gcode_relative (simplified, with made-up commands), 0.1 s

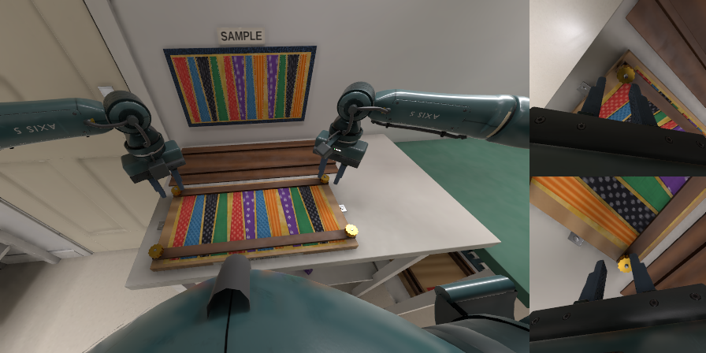R 434 -240 64, 0 0 -100, 65 76 0, 35. L 448 189 64, 0 0 -100, 46 -89 0, 35. Base. Head -8 45. Camera 111 -11 415, 70 -10 -71, -14 -99 0

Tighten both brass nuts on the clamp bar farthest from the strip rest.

T1 G91 G1 X-22.9 Y1.0 Z1.2 A0.0 B0.0 C11.3 S34.8
T2 G91 G1 X-22.7 Y0.4 Z0.8 A0.0 B0.0 C11.4 S34.9
